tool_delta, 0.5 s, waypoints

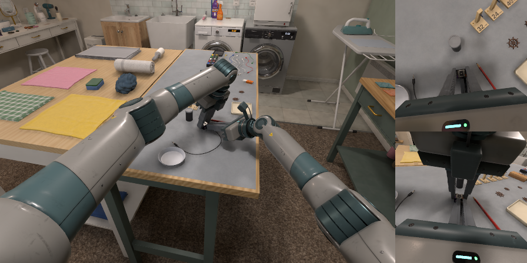R 54 511 731, -65 41 65, 71 0 71, 6. L 24 510 750, -24 94 24, 71 0 71, 29. Camera 529, 0 59 80, 100 0 0

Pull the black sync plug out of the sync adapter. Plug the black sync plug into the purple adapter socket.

R496500489500500498494 L500500500501500499471
